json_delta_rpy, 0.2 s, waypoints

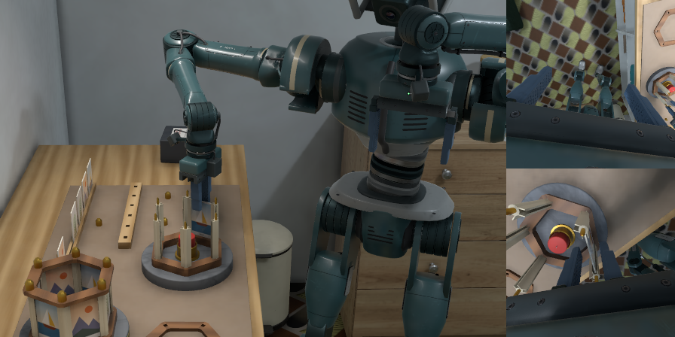R 288 -371 143, 0 0 -100, -100 9 0, 28. L 486 113 439, 0 0 -100, 0 -100 0, 110. Base. Camera 1663 298 934, -84 -33 -42, -38 93 2

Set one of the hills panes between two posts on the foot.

{"right": {"position": {"x": 6.9, "y": -7.0, "z": 30.5}, "rotation": {"roll": 0.5, "pitch": -0.2, "yaw": -1.7}}, "left": {"position": {"x": -0.1, "y": 0.1, "z": 0.0}}, "base": {"forward": 0.1, "left": 0.1, "turn_left": 0.0}}
